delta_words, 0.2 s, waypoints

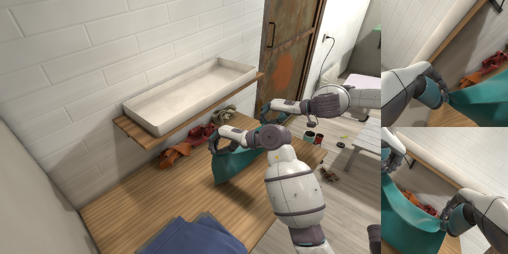R 284 612 780, -36 89 29, -69 -47 56, 2, tips 22 51 151, 31 73 155, 5 74 154. L 43 604 611, -49 87 10, 66 44 -61, 0, tips 22 -53 151, 30 -72 155, 6 -66 152. Base. Camera 844, -7 61 79, 99 11 0

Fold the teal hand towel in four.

R right 0 close 2t504527487i498478491m501491495 L right 0t503475488i499523490m500506497 B500500500
